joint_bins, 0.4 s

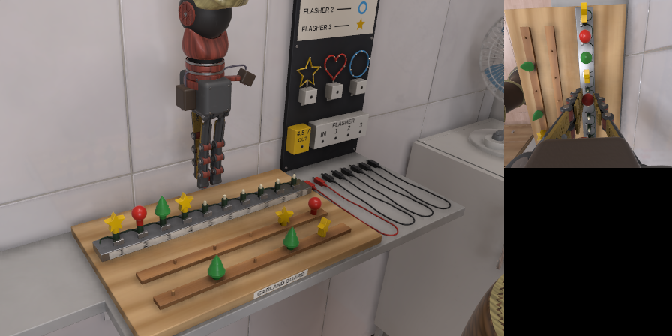R joints -27 32 18 83 0 46 -76, 614 295 124, 0 0 -100, 98 22 0, 22. Torso joints 251. Camera -124 525 518, 82 -36 -45, -38 -92 5

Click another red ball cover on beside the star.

128 135 132 126 128 119 128 24 128
